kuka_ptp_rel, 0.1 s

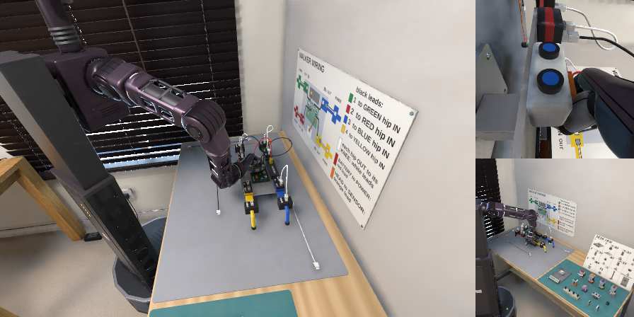R joints 21 80 -97 92 109 70 -66, 340 -487 83, 61 -60 -52, 79 46 39, 0, tips 7 32 103, 13 51 106, 6 38 52, -8 36 47, -18 35 43. Torso joints 711. Base. Camera -259 -829 646, 64 49 -60, 56 -82 -8

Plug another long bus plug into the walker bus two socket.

PTP_REL {A1 0.02, A2 0.30, A3 0.05, A4 0.45, A5 0.03, A6 0.00, A7 -0.19}
SET_thumb({thumb_x -1.6, thumb_y -5.4, thumb_z 2.7})
SET_index({index_x -1.4, index_y 4.4, index_z 2.5})
SET_middle({middle_x 0.0, middle_y -0.6, middle_z 1.2})
SET_ring({ring_x 0.1, ring_y -1.2, ring_z 1.1})
SET_little({little_x -0.2, little_y -0.1, little_z 0.9})
